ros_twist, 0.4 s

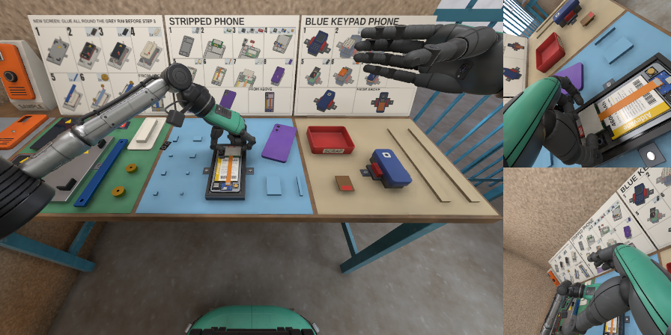R 452 -178 1137, 0 100 -1, 100 0 -10, 96, tips 15 -12 123, 21 106 124, 4 106 125, -13 107 122, -28 104 102. L 546 53 850, 1 0 -100, 1 100 0, 30, tips 16 -16 107, 16 -78 108, 7 -43 73, -10 -41 64, -22 -39 57. Base. Head 0 38. Camera 174 0 1220, 64 0 -76, 0 -100 0

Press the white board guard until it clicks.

right_twist: {linear: {x: 0.000, y: 0.000, z: 0.000}, angular: {x: 0.00, y: 0.00, z: 0.00}}
right_gripper: {position: 0.096}
right_thumb: {thumb_x: 0.000, thumb_y: 0.000, thumb_z: 0.000}
right_index: {index_x: 0.000, index_y: 0.000, index_z: 0.000}
right_middle: {middle_x: 0.000, middle_y: 0.000, middle_z: 0.000}
right_ring: {ring_x: 0.000, ring_y: 0.000, ring_z: 0.000}
right_little: {little_x: 0.000, little_y: 0.000, little_z: 0.000}
left_twist: {linear: {x: 0.003, y: 0.005, z: 0.002}, angular: {x: 0.00, y: 0.00, z: 0.00}}
left_gripper: {position: 0.023}
left_thumb: {thumb_x: 0.005, thumb_y: -0.009, thumb_z: -0.003}
left_index: {index_x: 0.002, index_y: 0.011, index_z: 0.000}
left_middle: {middle_x: 0.000, middle_y: 0.000, middle_z: 0.000}
left_ring: {ring_x: 0.000, ring_y: 0.001, ring_z: 0.004}
left_little: {little_x: 0.002, little_y: 0.000, little_z: 0.004}
cmd_vel: {linear: {x: 0.000, y: 0.000}, angular: {z: 0.000}}
head: {pan: 0.00, tilt: 0.00}
